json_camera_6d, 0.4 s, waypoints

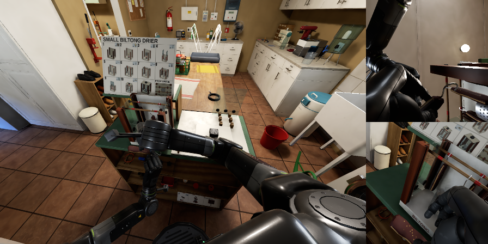R -174 84 503, -33 66 67, -24 -75 62, 23, tips 15 20 124, 15 73 125, 6 44 74, -10 40 65, -21 40 59. L -153 144 568, -39 -84 37, -64 54 55, 2, tips 15 -34 124, 16 -57 126, 7 -46 63, -10 -43 56, -22 -42 50. Base. Head -20 42. Camera 577, 0 -74 -67
{"right": {"position": [-0.174, 0.084, 0.503], "rotation": [-0.912, -0.042, -0.409, -0.242, -0.750, 0.616], "gripper": 0.023, "thumb": [0.015, 0.020, 0.124], "index": [0.015, 0.073, 0.125], "middle": [0.006, 0.044, 0.074], "ring": [-0.010, 0.040, 0.065], "little": [-0.021, 0.040, 0.059]}, "left": {"position": [-0.153, 0.144, 0.568], "rotation": [0.658, 0.024, 0.753, -0.644, 0.536, 0.545], "gripper": 0.002, "thumb": [0.015, -0.034, 0.124], "index": [0.016, -0.057, 0.126], "middle": [0.007, -0.046, 0.063], "ring": [-0.010, -0.043, 0.056], "little": [-0.022, -0.042, 0.050]}, "base": [0.000, 0.000, 0.000], "head": [-0.342, 0.737]}

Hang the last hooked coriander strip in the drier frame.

{"right": {"position": [-0.106, -0.007, 0.471], "rotation": [-0.676, 0.017, -0.737, -0.498, -0.747, 0.440], "gripper": 0.023, "thumb": [0.015, 0.020, 0.124], "index": [0.015, 0.073, 0.125], "middle": [0.006, 0.044, 0.074], "ring": [-0.010, 0.040, 0.066], "little": [-0.021, 0.039, 0.059]}, "left": {"position": [-0.190, 0.149, 0.553], "rotation": [0.891, -0.162, 0.425, -0.244, 0.617, 0.748], "gripper": 0.001, "thumb": [0.016, -0.046, 0.121], "index": [0.018, -0.046, 0.122], "middle": [0.007, -0.045, 0.063], "ring": [-0.010, -0.042, 0.056], "little": [-0.022, -0.042, 0.050]}, "base": [0.000, 0.000, 0.000], "head": [-0.340, 0.736]}
